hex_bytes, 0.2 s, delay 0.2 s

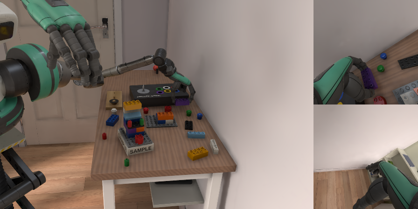R -148 152 462, 0 100 0, 85 0 -53, 96, tips 15 -12 123, 21 106 124, 4 106 125, -13 107 122, -28 104 102. L 129 479 1075, 0 100 0, -98 0 -21, 57, tips 15 -12 125, 24 -84 126, 7 -85 125, -10 -41 57, -22 -41 52. Base. Camera 537, 2 43 90, 100 -4 0

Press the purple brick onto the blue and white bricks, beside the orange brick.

80080080080080080000080080080080080080080080080080080080080080080091598A76D80E80083F8FA800800800800800800800800800800800800800800800800800800
